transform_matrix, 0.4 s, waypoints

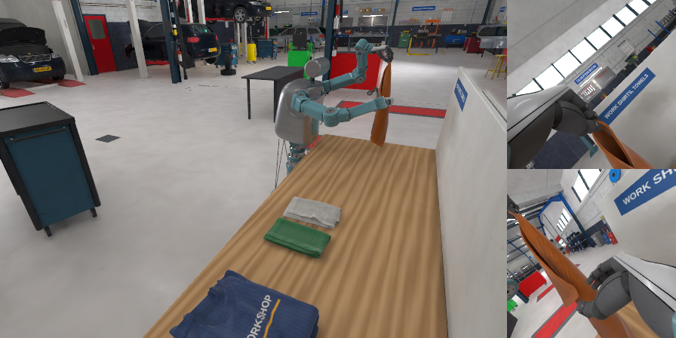R 569 -52 1166, -49 83 -25, 86 51 1, 36, tips 15 22 124, 21 72 125, 4 72 125. L 564 73 1396, 62 -16 -77, -74 20 -64, 0, tips 16 -41 125, 21 -49 125, 8 -50 125. Base. Camera 707 -2044 1623, -43 78 -45, 88 47 -3
right matrix: -0.135 0.862 -0.489 0.569 0.216 0.507 0.834 -0.052 0.967 0.007 -0.254 1.166; gripper: 0.036; thumb: 0.015 0.022 0.124; index: 0.021 0.072 0.125; middle: 0.004 0.072 0.125
left matrix: -0.256 -0.740 0.622 0.564 -0.967 0.199 -0.161 0.073 -0.005 -0.643 -0.766 1.396; gripper: 0.000; thumb: 0.016 -0.041 0.125; index: 0.021 -0.049 0.125; middle: 0.008 -0.050 0.125
base: 0.000 0.000 0.000

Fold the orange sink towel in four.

right matrix: -0.135 0.862 -0.489 0.569 0.216 0.507 0.834 -0.052 0.967 0.007 -0.255 1.166; gripper: 0.035; middle: 0.004 0.072 0.124
left matrix: -0.255 -0.740 0.622 0.564 -0.967 0.198 -0.161 0.073 -0.004 -0.643 -0.766 1.396; thumb: 0.021 -0.082 0.103; index: 0.018 -0.023 0.111; middle: 0.005 -0.039 0.119
